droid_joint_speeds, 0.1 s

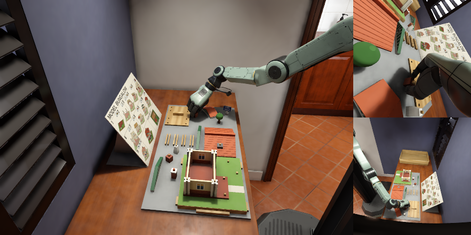R joints 31 38 36 46 -66 -117, 706 -217 35, 33 -11 -94, 45 89 5, 9, tips 20 34 148, 21 73 150, 8 52 88, -13 49 78. Torso joints 811. Base. Camera 419 915 809, 27 -78 -57, -95 -32 -1

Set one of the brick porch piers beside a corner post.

[0.00, 0.00, 0.00, 0.00, 0.00, 0.00, 1.00, 0.000, 0.000, 0.000, 0.000, 0.000, 0.000, 0.000, 0.002, -0.018, 0.000, 0.001, -0.018, 0.000, 0.000, 0.000, 0.00]
